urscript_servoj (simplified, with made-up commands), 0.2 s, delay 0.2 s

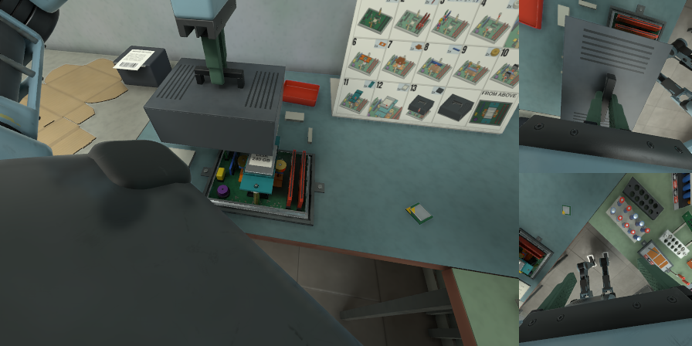R joints 151 42 -71 109 -55 116 -101, 387 -191 316, 0 0 -100, 0 -100 0, 110. L joints 144 69 -81 119 112 -111 -1, 402 335 209, 0 0 -100, -83 -55 0, 13. Torso joints 308. Base. Head 43 54. Camera 198 50 399, 43 40 -81, 69 -73 0
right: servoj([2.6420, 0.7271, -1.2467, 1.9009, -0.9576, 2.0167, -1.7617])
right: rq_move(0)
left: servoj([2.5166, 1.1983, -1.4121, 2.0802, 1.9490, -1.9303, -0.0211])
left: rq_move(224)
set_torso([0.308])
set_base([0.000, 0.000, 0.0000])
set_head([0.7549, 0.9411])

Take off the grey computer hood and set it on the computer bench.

left: servoj([2.4754, 1.3644, -1.3756, 1.9441, 1.8366, -2.0199, -0.3343])
left: rq_move(236)
